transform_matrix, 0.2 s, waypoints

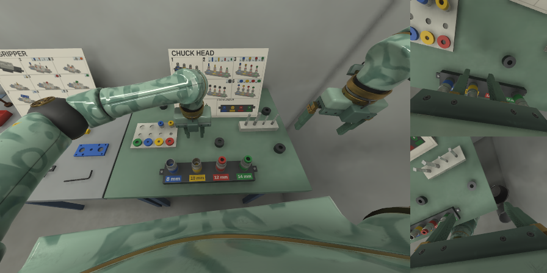R 322 -377 216, 0 -1 -100, -28 -96 1, 110. L 409 -7 121, 0 0 -100, -7 -100 0, 40. Base. Camera 122 -9 542, 54 -7 -84, -12 -99 0
right matrix: 0.959 -0.282 0.003 0.322 -0.282 -0.959 -0.013 -0.377 0.006 0.011 -1.000 0.216; gripper: 0.110
left matrix: 0.997 -0.071 -0.002 0.409 -0.071 -0.997 0.000 -0.007 -0.002 0.000 -1.000 0.121; gripper: 0.040
base: 0.000 0.000 0.000

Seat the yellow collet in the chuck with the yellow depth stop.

right matrix: 0.959 -0.282 0.002 0.322 -0.282 -0.959 -0.013 -0.377 0.006 0.012 -1.000 0.216
left matrix: 0.998 -0.070 0.002 0.450 -0.070 -0.998 0.002 0.025 0.002 -0.002 -1.000 0.110
